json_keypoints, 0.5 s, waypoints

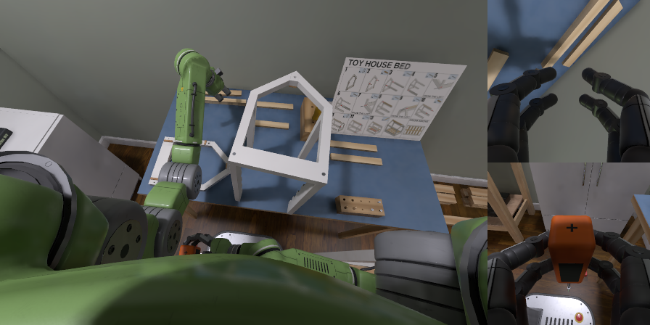R 81 173 72, -8 89 -45, 99 10 3, 34, tips 19 -22 144, 18 28 147, -18 27 146, -18 -24 143. L 680 178 170, 58 -11 -80, 65 65 39, 29, tips 19 22 147, 18 -22 147, -18 -22 147, -18 22 147. Base. Camera 94 8 732, 43 6 -90, 13 -99 0
{"right": {"points": [90.0, 66.6, 126.1, 53.8, 170.4, 70.8, 108.0, 175.9, 72.4], "thumb": [18.7, -22.2, 143.7], "index": [18.4, 28.3, 146.9], "middle": [-18.4, 26.9, 146.1], "ring": [-18.4, -23.7, 143.4]}, "left": {"points": [609.5, 191.1, 266.7, 695.4, 194.3, 179.5, 663.7, 162.4, 160.7], "thumb": [18.7, 22.4, 146.6], "index": [18.4, -22.3, 146.8], "middle": [-18.4, -21.8, 146.8], "ring": [-18.4, 21.8, 146.7]}, "base": [0.0, 0.0, 0.000]}

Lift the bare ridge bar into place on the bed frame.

{"right": {"points": [89.8, 66.3, 126.7, 61.0, 170.8, 71.6, 100.1, 174.8, 72.8], "thumb": [18.5, 13.7, 123.9], "index": [17.4, -27.8, 110.8], "middle": [-19.4, -27.2, 111.1], "ring": [-19.4, 27.2, 106.5]}, "left": {"points": [677.3, 172.1, 205.9, 749.0, 173.4, 106.6, 704.5, 165.9, 86.7], "thumb": [18.7, 23.0, 147.1], "index": [18.4, -22.8, 146.9], "middle": [-18.4, -22.3, 146.9], "ring": [-18.4, 22.2, 146.8]}, "base": [0.1, 0.1, 0.000]}
